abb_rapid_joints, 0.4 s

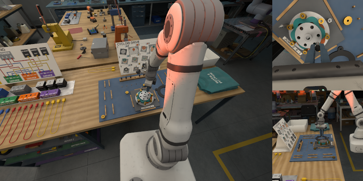R joints 1 20 126 1 34 -68, 470 -6 109, 0 1 -100, 91 -41 0, 12. Torso joints 544. Base. Head -6 52. Camera -3 141 708, 61 -7 -79, -11 -99 0
MoveAbsJ [1.0,19.8,126.0,0.8,34.1,-67.6], vmax, fine, tool0;
g_MoveTo 12.5;
Set_torso [543.6];
Set_base [0.0,0.0,0.0];
Set_head [-6.4,51.9];

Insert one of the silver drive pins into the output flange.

MoveAbsJ [1.5,19.9,129.1,-0.2,31.0,-69.6], vmax, fine, tool0;
g_MoveTo 0.2;
Set_base [-0.2,0.0,0.0];
